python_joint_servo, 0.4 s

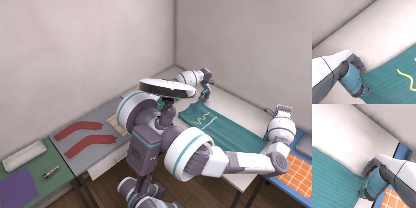R joints 82 33 -55 63 59 -93 22, 812 -291 42, -60 -1 -80, 80 -1 -60, 52, tips 22 21 153, 30 95 155, 6 92 155. L joints 82 33 -55 62 60 -92 20, 813 300 43, -60 0 -80, -80 0 60, 54, tips 21 -19 153, 30 -95 155, 6 -92 155. Torso joints 480. Base. Camera -397 -530 1292, 48 58 -66, 74 -67 -5
right.servo_j([1.432, 0.568, -0.954, 1.102, 1.025, -1.620, 0.381])
right.gripper.move(0.052)
right.move_thumb(0.022, 0.021, 0.153)
right.move_index(0.030, 0.095, 0.155)
right.move_middle(0.006, 0.092, 0.155)
left.servo_j([1.436, 0.578, -0.953, 1.088, 1.043, -1.613, 0.357])
left.gripper.move(0.054)
left.move_thumb(0.021, -0.019, 0.153)
left.move_index(0.030, -0.095, 0.155)
left.move_middle(0.006, -0.092, 0.155)
torso.move(0.480)
base.move(0.000, 0.000, 0.000)

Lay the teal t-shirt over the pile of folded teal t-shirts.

right.servo_j([1.418, 0.602, -0.938, 1.184, 0.995, -1.570, 0.414])
right.gripper.move(0.055)
right.move_thumb(0.022, 0.020, 0.153)
right.move_index(0.030, 0.096, 0.155)
right.move_middle(0.005, 0.095, 0.155)
left.servo_j([1.422, 0.611, -0.935, 1.168, 1.019, -1.564, 0.389])
left.gripper.move(0.055)
left.move_thumb(0.021, -0.020, 0.153)
left.move_index(0.029, -0.096, 0.155)
left.move_middle(0.006, -0.096, 0.154)
